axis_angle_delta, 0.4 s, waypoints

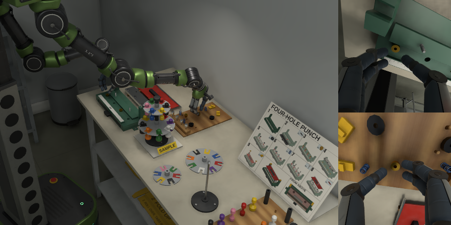R 661 -526 840, 0 0 -100, -100 1 0, 26, tips 0 -22 145, 12 20 147, -12 21 147. L 435 -86 874, -17 8 -98, 1 -100 -9, 22, tips 0 20 145, 12 -20 147, -12 -18 146. Base. Camera -719 -1515 2038, 62 53 -58, 66 -75 2

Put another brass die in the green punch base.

right position: 0.0 0.0 -1.3; rotation: -0.34 -0.84 0.42 0.2; gripper: 2.6; thumb: 0.0 0.0 0.0; index: 0.0 -0.1 -0.1; middle: 0.0 0.0 0.0
left position: 0.0 0.0 0.0; gripper: 2.2; thumb: 0.0 0.0 0.0; index: 0.0 0.0 0.0; middle: 0.0 0.0 0.0
base: 0.0 0.0 0.0
